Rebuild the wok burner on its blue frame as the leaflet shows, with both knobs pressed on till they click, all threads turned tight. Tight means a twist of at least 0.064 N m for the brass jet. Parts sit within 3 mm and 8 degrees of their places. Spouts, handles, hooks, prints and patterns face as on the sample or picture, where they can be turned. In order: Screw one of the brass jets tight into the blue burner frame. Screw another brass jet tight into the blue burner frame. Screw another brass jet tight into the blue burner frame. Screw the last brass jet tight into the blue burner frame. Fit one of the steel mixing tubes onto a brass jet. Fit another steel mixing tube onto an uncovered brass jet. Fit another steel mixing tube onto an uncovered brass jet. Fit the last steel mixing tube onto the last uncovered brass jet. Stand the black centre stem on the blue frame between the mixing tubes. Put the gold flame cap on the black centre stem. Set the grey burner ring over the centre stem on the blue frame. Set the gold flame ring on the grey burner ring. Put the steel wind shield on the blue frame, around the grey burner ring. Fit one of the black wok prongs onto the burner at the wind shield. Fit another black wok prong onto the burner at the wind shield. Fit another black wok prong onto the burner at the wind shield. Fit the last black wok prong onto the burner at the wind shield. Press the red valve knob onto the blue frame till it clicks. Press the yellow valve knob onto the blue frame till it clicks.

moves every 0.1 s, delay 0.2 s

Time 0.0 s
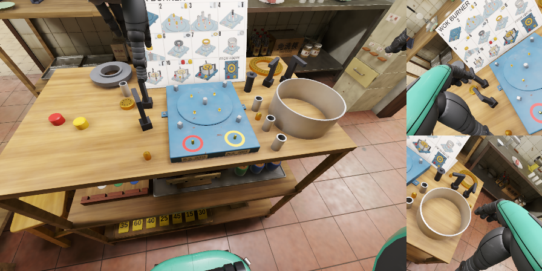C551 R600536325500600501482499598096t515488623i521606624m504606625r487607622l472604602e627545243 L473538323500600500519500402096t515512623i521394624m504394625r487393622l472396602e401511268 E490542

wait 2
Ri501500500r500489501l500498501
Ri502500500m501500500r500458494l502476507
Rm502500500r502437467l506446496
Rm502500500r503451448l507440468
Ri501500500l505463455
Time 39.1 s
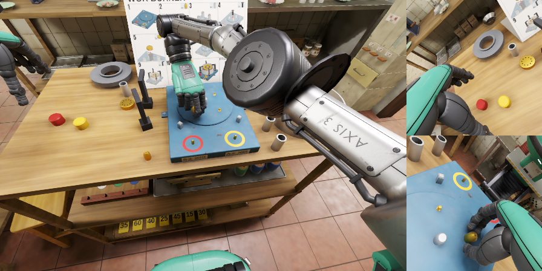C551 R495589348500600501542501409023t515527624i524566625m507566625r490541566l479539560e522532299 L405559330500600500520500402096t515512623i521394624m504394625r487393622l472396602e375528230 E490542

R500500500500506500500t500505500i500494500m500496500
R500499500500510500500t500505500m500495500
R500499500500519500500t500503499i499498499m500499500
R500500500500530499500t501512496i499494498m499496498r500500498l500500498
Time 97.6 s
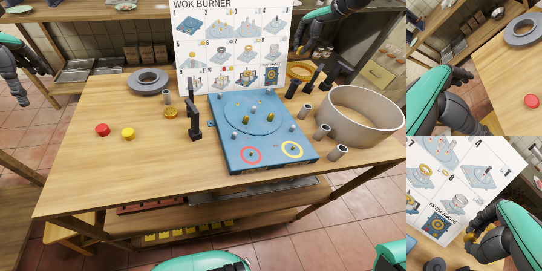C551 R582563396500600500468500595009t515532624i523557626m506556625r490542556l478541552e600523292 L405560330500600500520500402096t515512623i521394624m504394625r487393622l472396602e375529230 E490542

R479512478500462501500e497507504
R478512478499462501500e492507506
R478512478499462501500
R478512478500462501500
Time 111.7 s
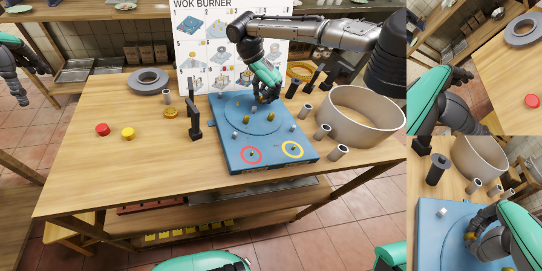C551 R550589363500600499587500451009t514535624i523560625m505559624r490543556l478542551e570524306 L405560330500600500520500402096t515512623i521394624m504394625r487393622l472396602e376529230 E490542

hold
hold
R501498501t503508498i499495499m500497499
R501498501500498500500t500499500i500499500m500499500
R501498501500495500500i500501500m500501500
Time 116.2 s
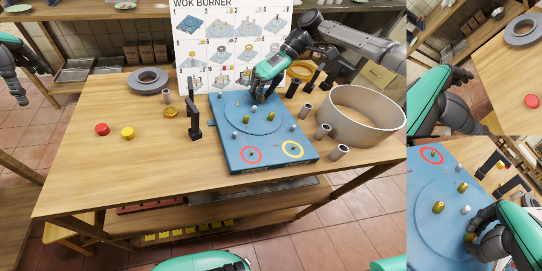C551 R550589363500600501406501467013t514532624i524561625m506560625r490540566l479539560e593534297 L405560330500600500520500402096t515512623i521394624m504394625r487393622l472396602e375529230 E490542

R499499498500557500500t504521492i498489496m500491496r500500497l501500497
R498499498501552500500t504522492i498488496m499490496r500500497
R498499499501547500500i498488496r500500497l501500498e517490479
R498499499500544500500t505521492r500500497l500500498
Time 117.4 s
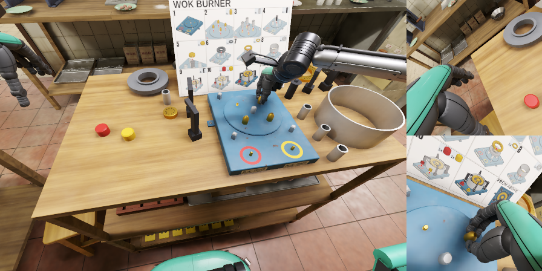C551 R550589363500600499521501598009t514535624i524560625m506559625r491541557l479541552e611529282 L405560330500600500520500402096t515512623i521394624m504394625r487393622l472396602e375529230 E490542

R498499502500560498500t504511496i499494498m500496498r500502499
R499498502499560498500t504510497m500497498e452501531
R499498502499559498500i499495498e452501526
R499499502499559498500t505512496i499494498m500496498e451494522
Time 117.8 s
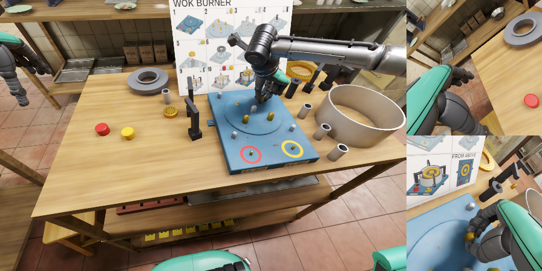C551 R550589363499600500586501551009t514534624i524559625m506558625r490543556l478542551e596528295 L405560330500600500520500402096t515512623i521394624m504394625r487393622l472396602e375529230 E490542

R499499501499560498500t505514496m500495498e449488519
R500499501499560498500t505515495i498492498m500494498e450486514
R500498502500549499500t505516494i498491497e460490509
R500498502500527499500t504515495
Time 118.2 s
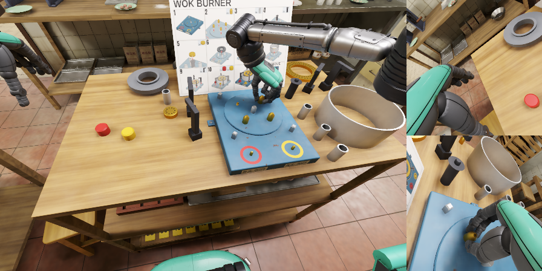C551 R550589363499600499596500471009t514535624i524560625m506559624r490543556l478542551e577527304 L405560330500600500520500402096t515512623i521394624m504394625r487393622l472396602e375529230 E490542

R500498501500509500500t504513496i498491497
Rt504512496
Rt504512496i499492497m500495497
Rt503509497i499494498m500496498
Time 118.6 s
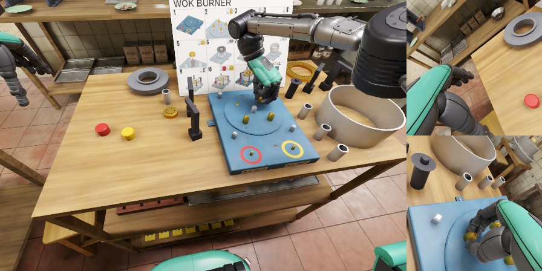C551 R550589363500600500580500440009t515535624i523560625m506558625r490543556l478542551e567525306 L405560330500600500520500402096t515512623i521394624m504394625r487393622l472396602e375529230 E490542

R500499501500499500500t501504499i500498499m500499499
R501499501500498500500t500499500i499500500m500500501
R501499501500495500500t500499500i500501500m500501500
R500499501500491500500t500498500i500502500m500502500
R500499501500480500500t500498500i500502500m500503500
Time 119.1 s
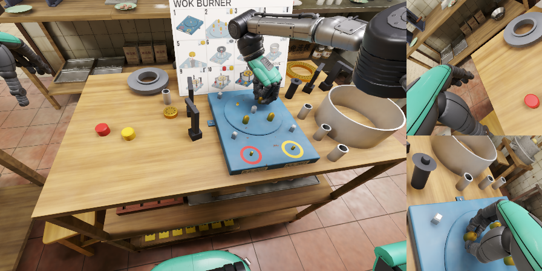C551 R550589363500600500581500442012t514533624i523561625m506559625r490543556l478542551e567525306 L405560330500600500520500402096t515512623i521394624m504394625r487393622l472396602e375529230 E490542

R500499501500469500500t500495500i500505500m500505500r500499501l500500501
R500499500500456501500i500504500m500505500r500498504l500498504e526484492
R500500499500447501500t501497500m501504500r500499503l501497504
R500500498500442501500r500499506l500499504e538481483
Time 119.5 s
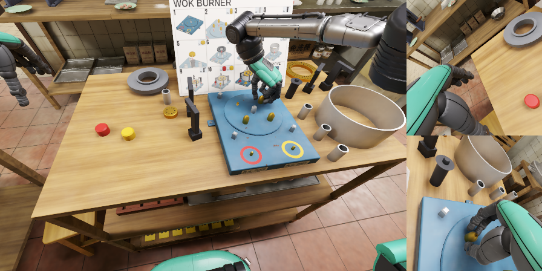C551 R550589364500600500596500471020t514529624i524565625m506564625r490542557l478542551e571522305 L405560330500600500520500402096t515512623i521394624m504394625r487393622l472396602e375529230 E490542

R500500498500441500500r500499505l500500502
R499499498500440500500r500500504l500500502
R499501498500440501500r500500502
R500500499500441501500r500500502l501500502
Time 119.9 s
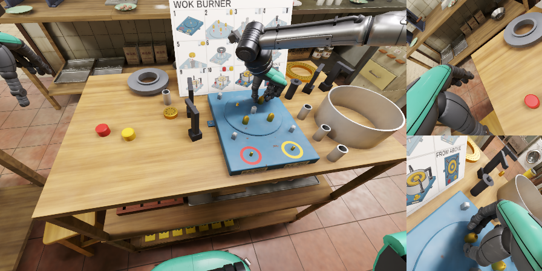C551 R550589364501600500587500549024t515528624i524567625m506567625r490541563l478540556e586515299 L405560330500600500520500402096t515512623i521394624m504394625r487393622l472396602e375529230 E490542

R501500499500441501500
R501499499500442501500l500500502
R501499499500445502500
R501499500500450502500l500500501
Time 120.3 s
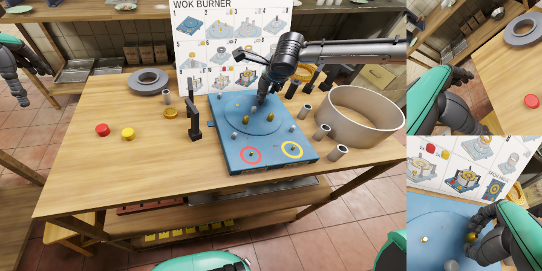C551 R549589363501600499522500598024t515528624i524567625m507567625r490541565l479539558e604517287 L405560330500600500520500402096t515512623i521394624m504394625r487393622l472396602e375529230 E490542

R501500501500456502500
R501500501500459501500
R501500501500460501500
R501500501500460501500e498517505
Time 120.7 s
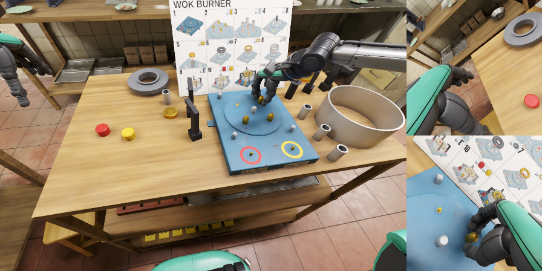C551 R550590363501600500456501590024t515528624i524567625m507567625r490541566l478539559e613522279 L405560330500600500520500402096t515512623i521394624m504394625r487393622l472396602e375529230 E490542

R501500501500459501500e494522510
R501500500500453501500e488524516
R501499501500447502500
R500500500500443501500
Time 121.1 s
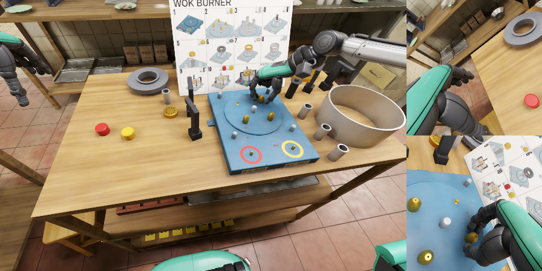C551 R550589363501600500415501552024t515528624i524567625m507567625r490541566l478539559e613528280 L405560330500600500520500402096t515512623i521394624m504394625r487393622l472396602e375529230 E490542

R499499501500442501500
R499499500500456501500
R499500500500478501500
R501500499
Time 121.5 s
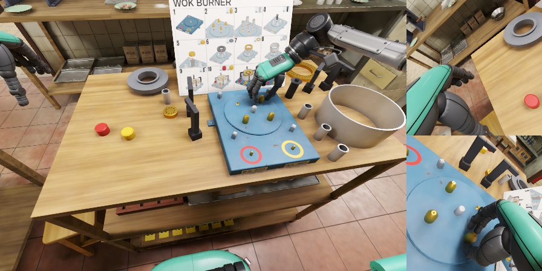C551 R550589363500600501403500477024t515528624i524567625m507567625r490541566l478539559e600533292 L405560330500600500520500402096t515512623i521394624m504394625r487393622l472396602e375529230 E490542

hold
hold
hold
R500500501500501499500i500499500m500499500
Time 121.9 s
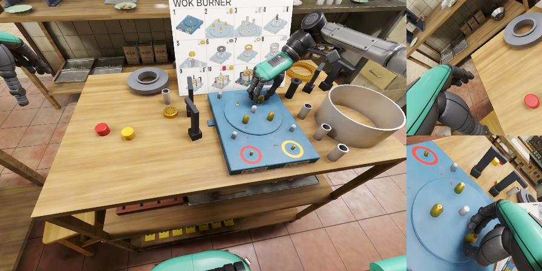C551 R550589363499600501405499467024t515528624i524567625m507567625r490541566l478539559e595534296 L405560330500600500520500402096t515512623i521394624m504394625r487393622l472396602e375529230 E490542

R500500501500503499500t500503500i500495500m500495500
R500500500500506500500
R501499499500510500500t500503500i500495500m500495500
R501499499500519500500t500503500i500496500m500496500e518495487
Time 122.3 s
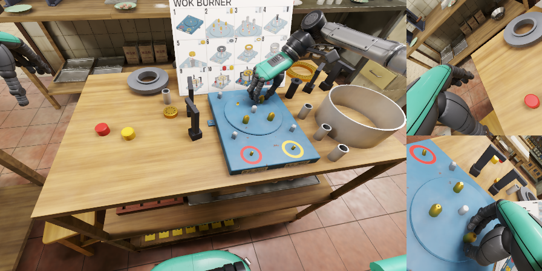C551 R550589363500600501405500470020t515529624i524564626m507564625r490541566l478539559e595534295 L405560330500600500520500402096t515512623i521394624m504394625r487393622l472396602e375529230 E490542

R500499500500529499500
R500500499500541499500t500503500
R500500499500549499500t500503499i499497499m500498499
R500500499501550500500t502513496i499493497m499494497r500500498l501500498
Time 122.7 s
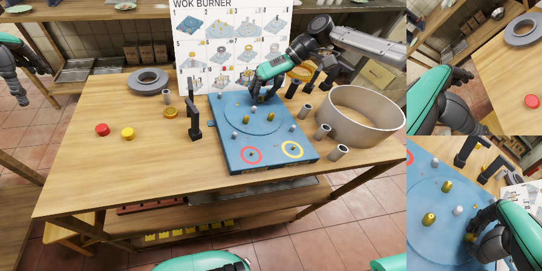C551 R550589363501600500400501501013t515531624i524560626m507560625r490541566l478539559e602533291 L405560330500600500520500402096t515512623i521394624m504394625r487393622l472396602e375529230 E490542

R499500499501547500500t503521493i498489496m499489495r500500497e519490478
R499499499501545500500t503520492l501500497
R499499499500544500500t504521492i498489496r500500497
R499499499500544500500t504520493m500490496r500500497l500500498
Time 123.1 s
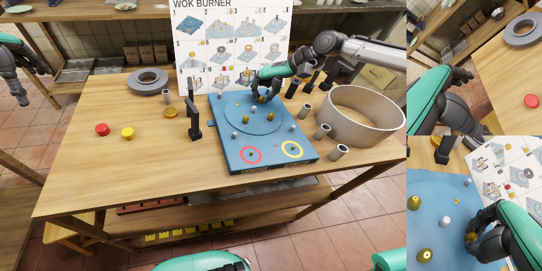C551 R550589363501600500423501563009t514533624i524558625m506558625r490541563l479539557e613531280 L405560330500600500520500402096t515512623i521394624m504394625r487393622l472396602e375529230 E490542

R498499500500545499500t504519494r500500497l500500498
R498499500500547499500t504516494i498491497m500491496r500500497l500500498
R498499500500549499500t504514496i498492498m499493497l500501498
R498499500500552499500t503512496i498494498m499494497r500501497l500501498
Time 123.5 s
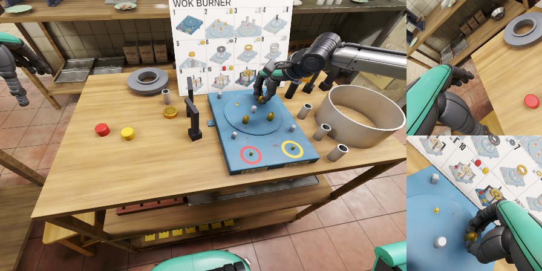C551 R550589363500600500466500594009t514534624i524558625m506559625r490540560l479540555e614528277 L405560330500600500520500402096t515512623i521394624m504394625r487393622l472396602e375529230 E490542

R498499500499554499500t503510497i499494498m500495498l500501498
R499499501499555499500t503508498i499495498m500496498
R499499501499555498500r499501499l500501499e460498534
R498499501499555498500
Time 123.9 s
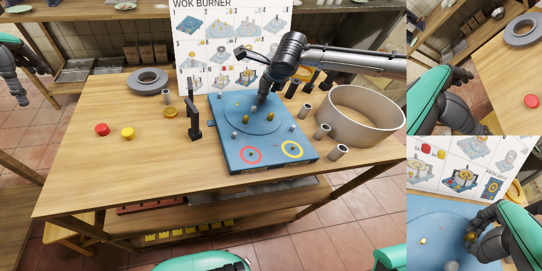C551 R550589363499600500544501590010t514533624i524558625m506559625r490541557l478541552e607528286 L405560330500600500520500402096t515512623i521394624m504394625r487393622l472396602e375529230 E490542

R498498501499555498500t504510497r499501499e455499529
R499498501499555498500m500495498r500501499
R499499501499554498500t504511497i499494498e455497521
R499499500499554499500t504512496m500494497e454490519
